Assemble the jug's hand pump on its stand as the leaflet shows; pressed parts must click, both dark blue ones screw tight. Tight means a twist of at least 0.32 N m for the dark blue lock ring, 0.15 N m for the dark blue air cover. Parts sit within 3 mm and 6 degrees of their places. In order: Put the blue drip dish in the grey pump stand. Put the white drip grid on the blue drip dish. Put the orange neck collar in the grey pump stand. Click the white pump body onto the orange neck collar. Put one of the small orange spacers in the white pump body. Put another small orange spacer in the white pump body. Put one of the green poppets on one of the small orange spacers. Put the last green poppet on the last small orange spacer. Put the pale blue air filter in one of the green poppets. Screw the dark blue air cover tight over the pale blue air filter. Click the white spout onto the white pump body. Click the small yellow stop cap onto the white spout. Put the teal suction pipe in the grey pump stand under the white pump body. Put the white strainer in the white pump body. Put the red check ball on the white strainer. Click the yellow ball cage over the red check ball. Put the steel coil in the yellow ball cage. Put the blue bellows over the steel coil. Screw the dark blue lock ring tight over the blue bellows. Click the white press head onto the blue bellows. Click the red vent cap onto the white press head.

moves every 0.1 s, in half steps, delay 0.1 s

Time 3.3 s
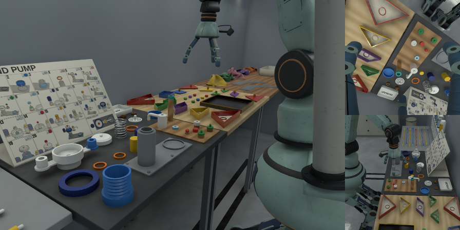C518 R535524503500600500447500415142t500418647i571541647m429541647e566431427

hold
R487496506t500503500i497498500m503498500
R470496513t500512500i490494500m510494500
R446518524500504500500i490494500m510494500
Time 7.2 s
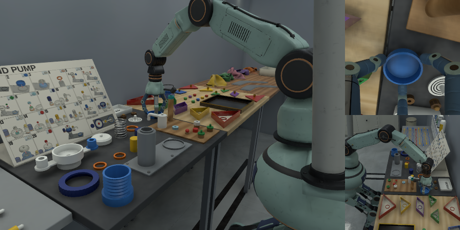C518 R483587526500600500424500435065t500461647i536521647m465520647e530480467

R500466500t500517495
R500440500500502500500
R500414500500504500500
R501394496500504500500m520488493
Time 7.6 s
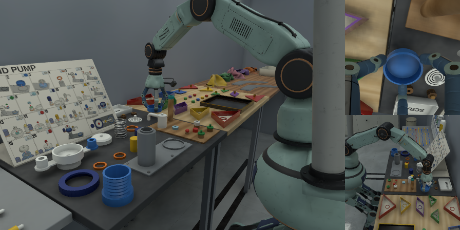C518 R483577526500600501423500436063t500461646i535520646m466520646e531476466

R504388487498506499500
R511398459498508499500
R519418430500508500500
R526462408500506500500
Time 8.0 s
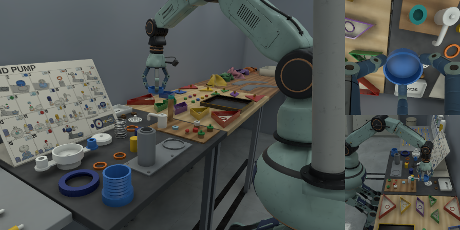C518 R485555520499600500420500440063t500462646i535520646m466520646e536462458

R529498392499506497500
R530520388499508497500
R531530386498508499500
R530532388498506499500
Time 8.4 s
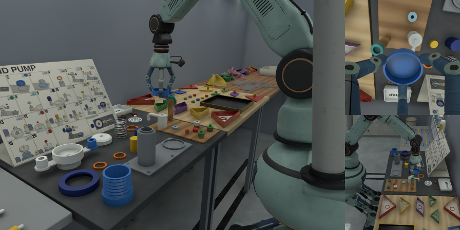C518 R491555496500600501417500445063t500462646i535520646m466520646e542447444

R530532388498506499500
R530532390498508499500
R532532390498508499500
R532536390498508499500
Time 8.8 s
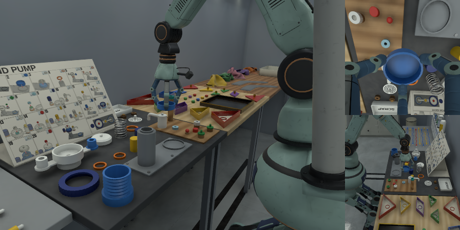C518 R498562471500600501414500449063t500462646i535520646m466520646e547439433

R531542392498506499500
R526552408498504499500
R521560423500504500500
R511556453
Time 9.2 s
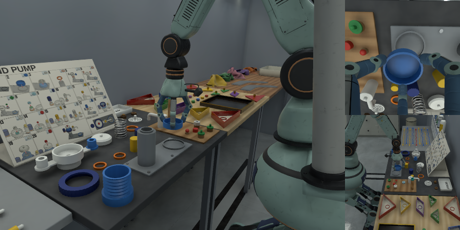C518 R504573449500600501412500453063t500462646i535520646m466520646e548437426

R504544482
R501524498
hold
R500500500
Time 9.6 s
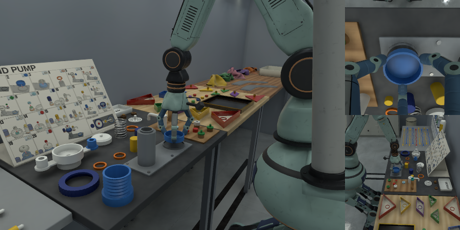C518 R505580445500600501411500454063t500462646i535520646m466520646e542440428

hold
R500502500498500499500
R499510502
R499520502498500499500
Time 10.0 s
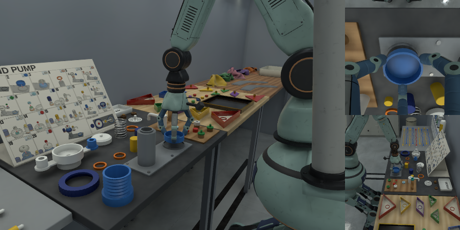C518 R505581445500600500411500454063t500462646i535520646m466520646e541441428

R499520502
R499516502
R500512500
R500510500
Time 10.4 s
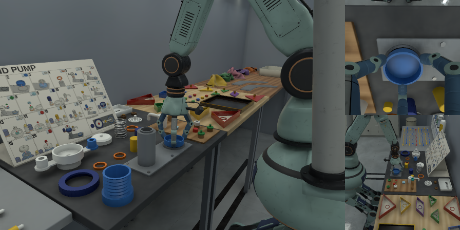C518 R505585445500600499411500454063t500462646i535520646m466520646e538443430

R500506500
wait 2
Rt500508498i489493497m510494497
Rt500499500i500500501m501500500
Rt500498500i502501500m498501500
Rt500496500i503502500m497502500
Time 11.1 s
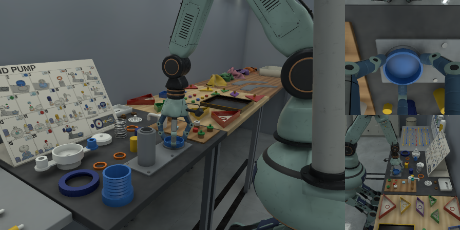C518 R505586445500600499411500454066t500460646i537521647m465521646e537444430

Rt500492500i506504499m494504500
Rm494503500
Rt500496500i503502500m496502500
hold
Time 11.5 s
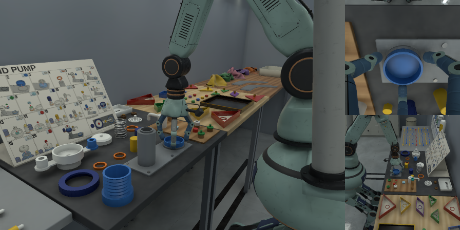C518 R505586445500600499411500454080t500452646i542524646m459524646e537444430

R500492500
R500476500i499499500
R492462512
R479454531500502500500
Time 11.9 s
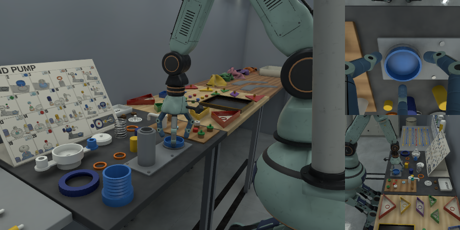C518 R505582446500600499411500454080t500452646i542524647m458524646e539442429

R463458555500506500500
R447466579500510500500
R439476589501514498500
R435478595500516500500
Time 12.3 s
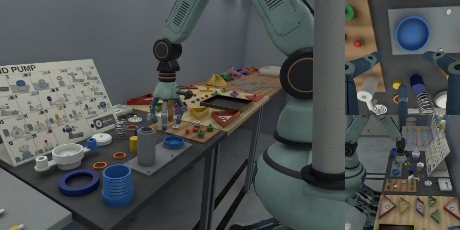C518 R496574459500600499409500459080t500452646i542524647m458524646e541442431

R438482593502514501500
R437482595502514501500
R438482593502514501500
R438484593502514501500
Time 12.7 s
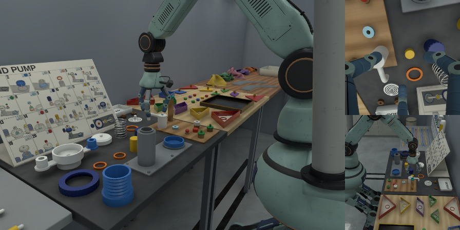C518 R482569480501600499405500469080t500452646i542524647m458524646e535449440

R435488596502516501500
R435496595501514503500
R442514588503514503500
R451538572504512501500
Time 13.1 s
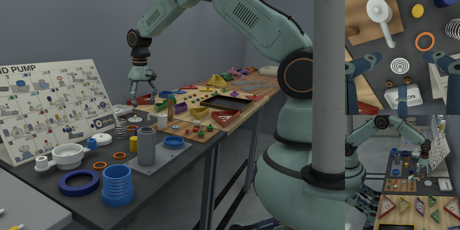C518 R468568501501600499402500480080t500452646i542524647m458524646e528463450

R465552548502508501500
R484548522
R496532507
hold
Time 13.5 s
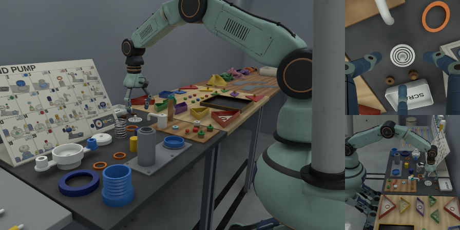C518 R462578510501600500401501485080t500452646i542524647m458524646e521479458

hold
hold
R500516500
R500532500
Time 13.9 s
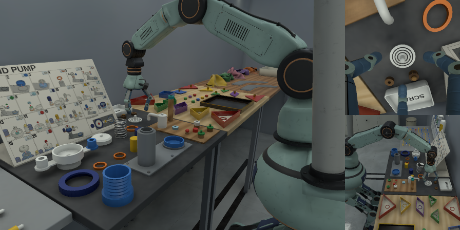C518 R462579510500600500401500485080t500452646i542524647m458524646e521479458

R500536500
R501532498
R501520498
hold
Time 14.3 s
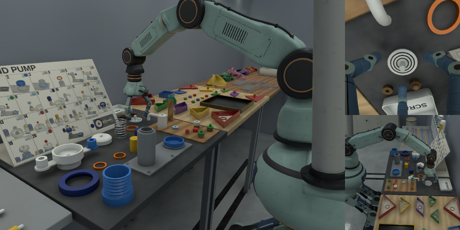C518 R462586509500600500401500485080t500452646i542524647m458524646e520482459

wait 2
R500502500t500505500i496498500m504497500
hold
Rt500505500i496498500m504497500
Rt500505500i496498500m504498500
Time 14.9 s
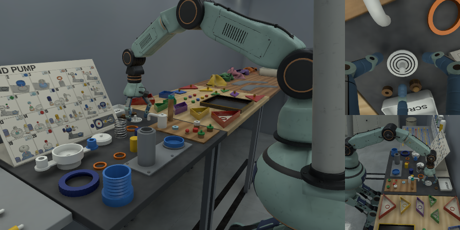C518 R462587509500600500401500485072t500456646i539522647m461522646e520483459

Rt500505500i496498500m504498500
Rt500505500i496497500m504498500
Rt500505500i496497500m504498500
Rt500505500i496497500m504498500
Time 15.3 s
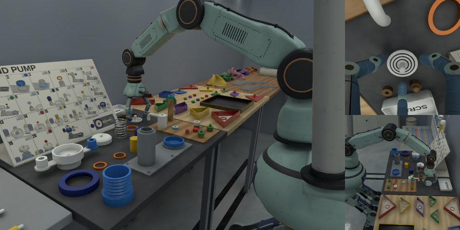C518 R462587509500600500401500485063t500462647i535520647m465520646e520483459

Rt500505500i495498500m504498500
Rt500505500i495498500m504498500
Rt500505500i495498500m504498500
Rt500505500i496497500m504498500
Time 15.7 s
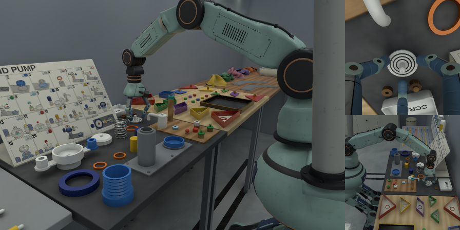C518 R462586509500600500401500485052t500468646i530517647m470518646e520483459

Rt500505500i496497500m504498500
R500498500t500505500i496497500m504498500
R500486500t500505500i496498500m504498500
R501470498t500505500i495498500m504498500
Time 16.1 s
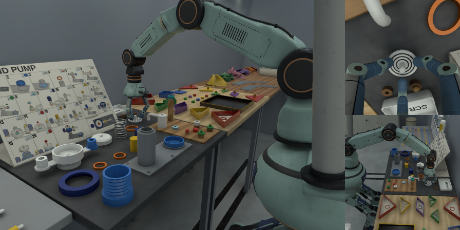C518 R462586509500600500401500485040t500474646i525514647m474515646e520483459

R507446492500498500500t500505500i495498500m504498500
R513426479500494500500t500505500i496497500m504497500
R530426453500490500500t500505500i496497500m504497500
R546438429500488500500t500505500i496497500m504497500
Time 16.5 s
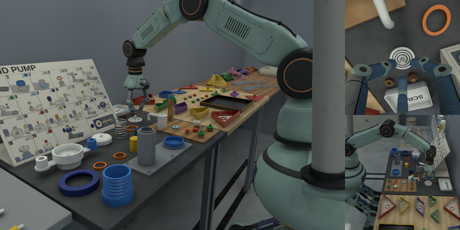C518 R463575507500600500401500483029t500481646i520512647m479513646e523475456

R558464414500486500500t500505500i495497500m504498500
R563486403498484499500t500505500i495497500m504498500
R565502404499486497500t500505500i495497500m504498500
R566508402499486497500t500505500i495497500m504498500
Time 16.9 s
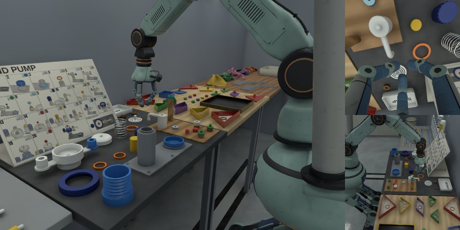C518 R475567489499600501404499473017t500487647i514508647m483510646e532455444

R563508403498486499500t500505500i495497500m504498500
R564510401498486499500t500505500i495497500m504497500
R565510404498486499500t500504500i495497500m504497500
R565512405499486497500t500503500i494497499m504497500
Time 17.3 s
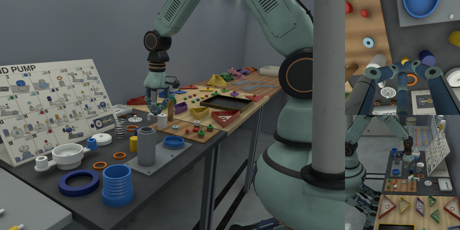C518 R490569468499600501407500463005t500493647i509505647m488507647e540443434

R559516410499488497500i495497499m505498500
R551522422498492499500m505498500
R533528450498496499500m505497499
R516530478t500504498i494496497m503498498
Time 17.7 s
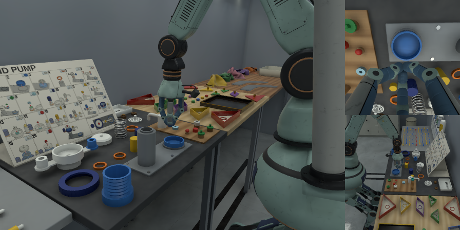C518 R503572448500600501411500455000t500494648i507505648m492505647e546437426

R504520493t500506497i492495496m505497497
hold
Rm505497497
hold
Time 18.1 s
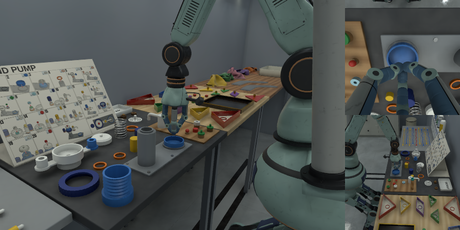C518 R505577445500600500411500454000t500494647i506504648m492504647e544438426

Rt500505497i493496496
hold
R497494503t500503498i494497496m504498498
R492482512t500497499i501500498m499501499
R479476531t500489499i508505498m493504499
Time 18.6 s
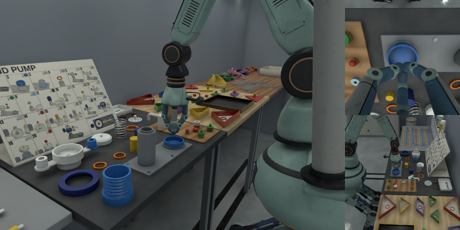C518 R505576446500600500411500454000t500494647i506504648m493504647e545438426

R460476558t500487500i511506499m491505500
R446482581t500490500i509505500
R438488593
R435494596t500499500
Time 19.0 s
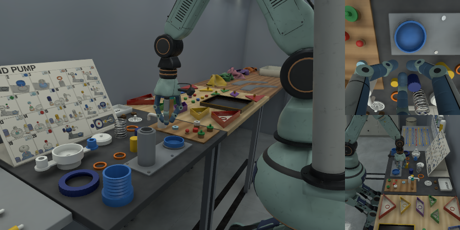C518 R497571457500600500411500454020t500481647i515509646m485509646e543440430

R434496598
R437498597t500501500
R437498597
R434498598
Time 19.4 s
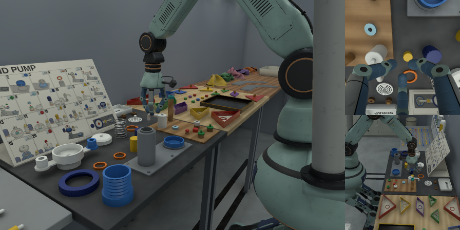C518 R482570479501600499411500454023t500481647i517510647m483510647e535450440

R433502600502502501500
R437510595
R443524584
R455536565
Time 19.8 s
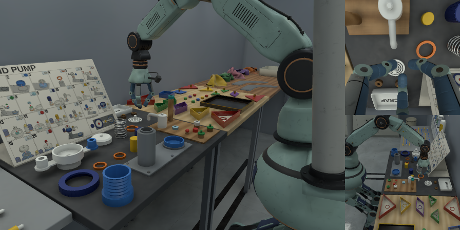C518 R468570500501600499411501455022t500481646i517510647m483510647e526466451

R474540536
R489532515
hold
R500502500
